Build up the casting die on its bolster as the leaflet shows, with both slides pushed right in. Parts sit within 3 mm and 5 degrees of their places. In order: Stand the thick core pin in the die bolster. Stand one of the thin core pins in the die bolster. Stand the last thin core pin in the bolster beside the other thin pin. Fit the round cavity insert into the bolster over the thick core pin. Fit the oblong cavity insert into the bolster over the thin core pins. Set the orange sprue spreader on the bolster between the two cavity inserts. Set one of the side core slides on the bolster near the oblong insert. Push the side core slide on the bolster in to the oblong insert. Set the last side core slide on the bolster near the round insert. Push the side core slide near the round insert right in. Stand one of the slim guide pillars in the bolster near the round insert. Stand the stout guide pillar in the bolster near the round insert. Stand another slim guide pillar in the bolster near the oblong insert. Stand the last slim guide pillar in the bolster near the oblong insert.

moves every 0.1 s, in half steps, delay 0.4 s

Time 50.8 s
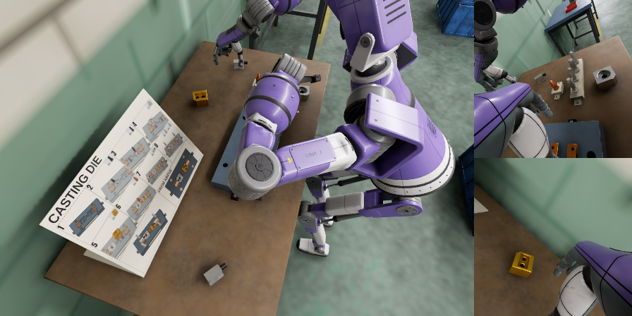C556 R489661466500600501401500514050t515502625i515591626m507543574r490540566e572608511 L532664421500600500515500401050t515498625i515409626m506457574r490460566e504623331

L558530580502514501500
L558532578502512501500
L556534577502510501500
L550532569e519516589
L537532551501502498500e520512566
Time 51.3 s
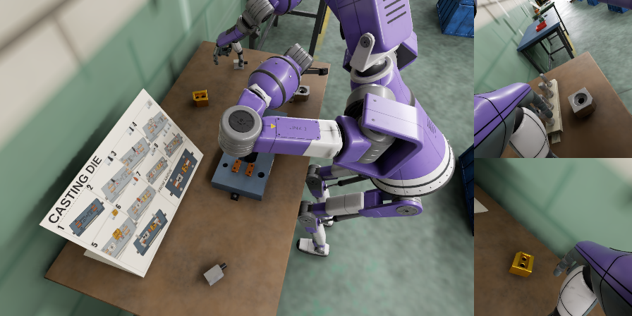C556 R489661466500600501401500514050t515502625i515591626m507543574r490540566e572608511 L548672442500600500493500400050t515498625i515409626m506457574r490460566e500626361

L522530532e513518539
L509518513
hold
L500500500502500501500
hold
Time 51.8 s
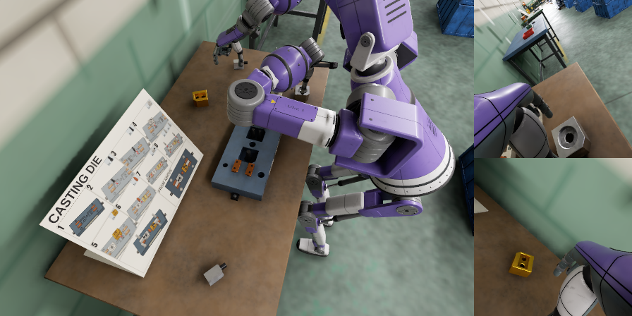C556 R490661466500600500401500514050t515502625i515591626m507543574r490540566e572608511 L561681460500600499487499401050t515498625i515409626m506457574r490460566e505631383

hold
L498512499
L497522497500498500500
L499530498
L500530500t500499500i500502500
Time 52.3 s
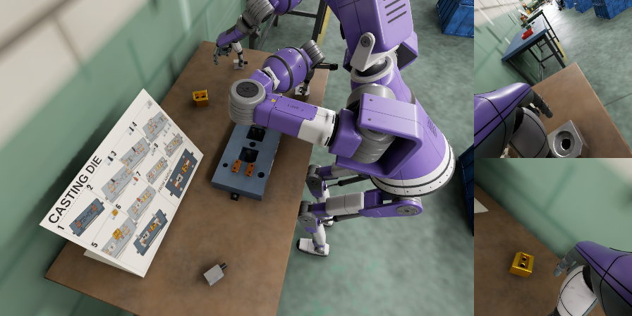C556 R489661466500600500401500514050t515502625i515591626m507543574r490540566e572608511 L562683461500600500487500401050t515498625i515409626m506457574r490460566e505632383

L500522500t500496500i500504500
L500516500
L500510500t500496500i500504500
Lt500497500i500504500
Lt500497500i500504500
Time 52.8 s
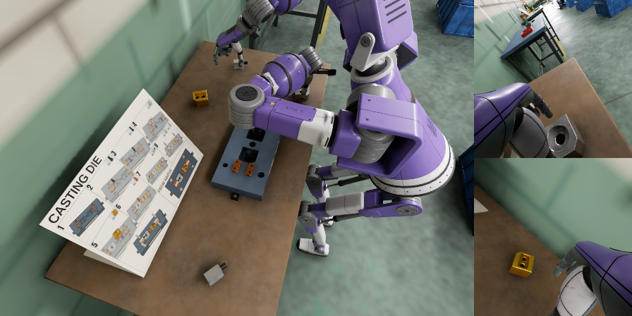C556 R489661466500600500401500514050t515502625i515591626m507543574r490540566e572608511 L562689461500600500488500401049t515497625i515410626m506457574r490460566e505636383

Lt500497500i500504500
Lt500497500i500504500
Lt500497500i500504500
Lt500497500i500505500
Lt500497500i500499500
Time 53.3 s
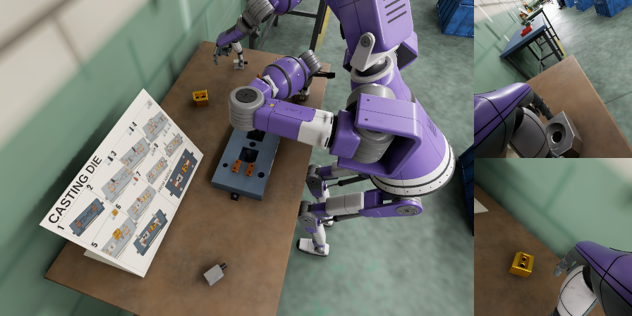C556 R489661466500600500401500514050t515502625i515591626m507543574r490540566e572608511 L562691461500600500488500401040t515492625i515417626m506457574r490460566e505637383

Lt500496500i500499500
Lt500493499i500508499
Lt501476496i502526495m500500497r500500497
Lt503462489i504540487
L498498499t504458487i506543485m500500497r500500497
L494480492t504455485i508544484m500500497r500500497
L485462479500502500500t503456485m500500497r500500497
L469452455500504500500m500500497r500500497
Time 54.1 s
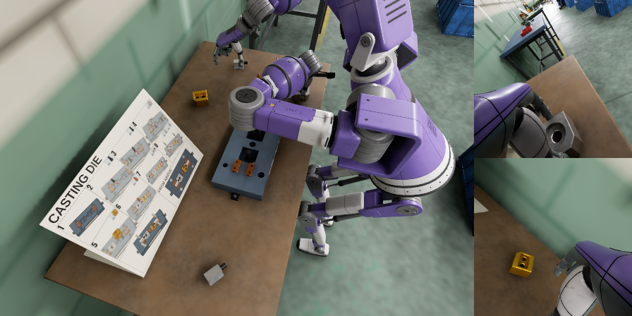C556 R489661466500600500401500514050t515502625i515591626m507543574r490540566e572608511 L562691461500600500488500401032t515486624i515421625m506457573r490460565e505637383

L455448432500504500500m500500497r500500497e480458413
L447454419500504500500e481464390
L442462416500506500500i506545483m500500497r500499497e488472378
L442470414500506500500
L440468413500506500500
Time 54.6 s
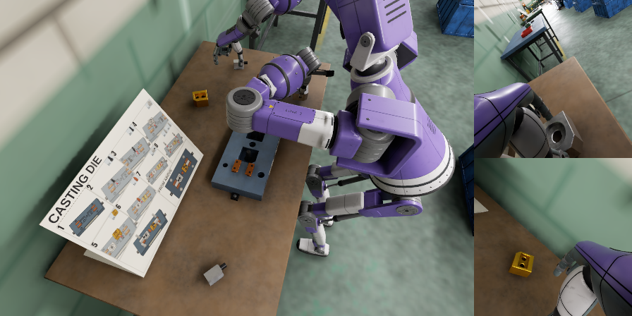C556 R489661466500600500401500514050t515502625i515591626m507543574r490540566e572608511 L557684454500600500486500401031t515485624i515421625m507457568r490459560e501631371

L441472411498506499500m500499498r500499499
L440474413498506499500
L440476413500506500500
L440480413500506500500e548504393
L440482413498506499500e552504403
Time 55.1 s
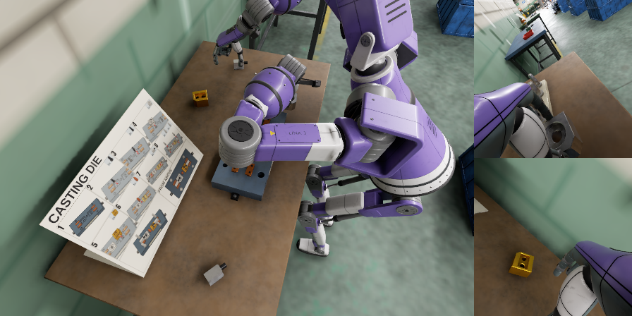C556 R489661466500600500401500514050t515502625i515591626m507543574r490540566e572608511 L541675431500600501481501402031t515485624i515421625m507457564r490458556e502628337

L439482411498506499500e557504415
L440484413498506499500
L440490413498506499500
L439496411498506499500
L445502419499506502500
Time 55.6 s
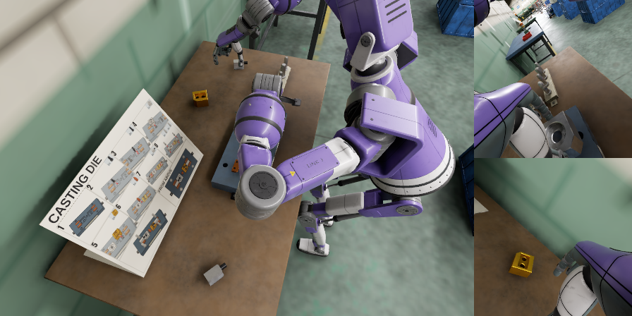C556 R489662466500600500401500514050t515502625i515591626m507543574r490540566e572608511 L524670407500600501476501403032t515485624i515421625m507456563r490458556e515630308

L459514440
L477524466498502499500
L489516486498502499500
hold
L500496500
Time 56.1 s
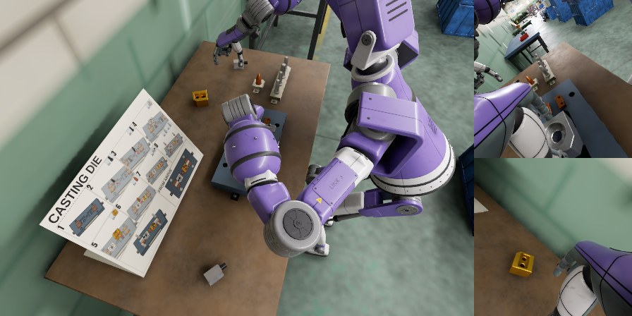C556 R489661466500600500401500514050t515502625i515591626m507543574r490540566e572608511 L509670384499600501471500404032t515485624i515421625m507456563r490458556e528633295

hold
hold
L502500501
L502502501500498500500
L502506501
